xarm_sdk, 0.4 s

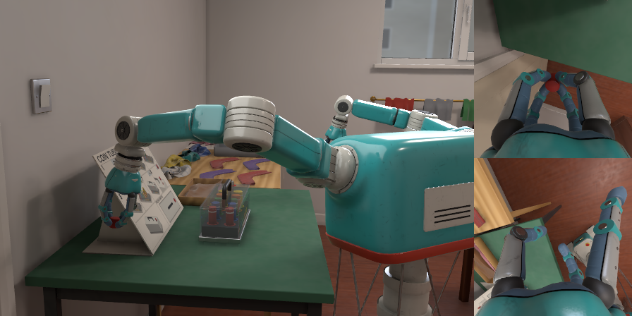R 619 -205 151, 25 4 -97, -97 9 -24, 31, tips 0 -22 123, 90 0 114, 0 22 123, -96 0 108. L 190 746 139, 10 23 -97, 42 -89 -17, 15, tips 0 14 123, 14 0 123, 0 -14 122, -15 0 123. Base. Camera -836 943 481, 88 -44 -19, -44 -90 1
right.set_servo_cartesian([618.6, -205.1, 150.7, -165.9, 3.5, -94.4])
right.set_gripper_position(206)
right.move_thumb(0.0, -22.2, 123.2)
right.move_index(89.8, 0.0, 114.0)
right.move_middle(0.0, 21.7, 123.2)
right.move_ring(-96.2, 0.0, 108.3)
left.set_servo_cartesian([190.1, 745.9, 138.9, -170.1, -10.5, 23.3])
left.set_gripper_position(101)
left.move_thumb(0.0, 14.1, 122.7)
left.move_index(13.8, 0.0, 122.9)
left.move_middle(0.0, -14.3, 122.4)
left.move_ring(-14.6, 0.0, 122.6)
base.move(0.0, 0.0, 0.0)

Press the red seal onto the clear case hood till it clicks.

right.set_servo_cartesian([618.9, -205.2, 150.6, -165.9, 3.5, -94.4])
right.move_thumb(0.0, -22.1, 123.2)
right.move_index(93.6, 0.0, 110.6)
right.move_middle(0.0, 21.7, 123.3)
right.move_ring(-95.8, 0.0, 108.8)
left.set_servo_cartesian([211.9, 649.1, 162.8, -170.4, -10.3, 23.3])
left.set_gripper_position(1)
left.move_thumb(0.0, 1.2, 115.8)
left.move_index(-6.0, 0.0, 111.6)
left.move_middle(0.0, 3.6, 112.5)
left.move_ring(4.6, 0.0, 111.4)
